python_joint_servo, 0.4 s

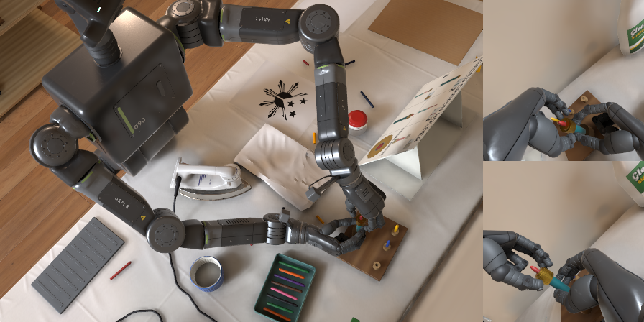R joints 46 -3 -80 44 96 33 48, 604 156 80, 41 91 0, 91 -41 0, 11, tips 15 33 124, 24 59 125, 6 59 125, -10 43 56, -22 42 51. L joints 92 33 -110 84 56 -49 67, 605 160 127, 0 0 -100, -100 5 0, 32, tips 15 -23 124, 24 -70 125, 6 -70 126, -10 -40 66, -21 -39 60. Torso joints 303. Base. Camera 794 -282 1270, -41 29 -86, 75 65 -14
right.servo_j([0.808, -0.052, -1.405, 0.773, 1.668, 0.575, 0.833])
right.gripper.move(0.011)
right.move_thumb(0.015, 0.033, 0.124)
right.move_index(0.024, 0.059, 0.125)
right.move_middle(0.006, 0.059, 0.125)
right.move_ring(-0.010, 0.043, 0.056)
right.move_little(-0.022, 0.042, 0.051)
left.servo_j([1.610, 0.578, -1.927, 1.471, 0.982, -0.859, 1.169])
left.gripper.move(0.032)
left.move_thumb(0.015, -0.023, 0.124)
left.move_index(0.024, -0.070, 0.125)
left.move_middle(0.006, -0.070, 0.126)
left.move_ring(-0.010, -0.040, 0.066)
left.move_little(-0.021, -0.039, 0.060)
torso.move(0.303)
base.move(0.000, 0.000, 0.000)

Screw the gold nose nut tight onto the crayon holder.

right.servo_j([0.808, -0.051, -1.403, 0.776, 1.670, 0.574, 0.830])
right.gripper.move(0.000)
right.move_thumb(0.017, 0.052, 0.117)
right.move_index(0.022, 0.050, 0.122)
right.move_middle(0.006, 0.050, 0.122)
right.move_ring(-0.011, 0.043, 0.056)
right.move_little(-0.021, 0.042, 0.051)
left.servo_j([1.556, 0.337, -1.850, 1.272, 0.978, -1.447, 1.901])
left.move_index(0.024, -0.071, 0.125)
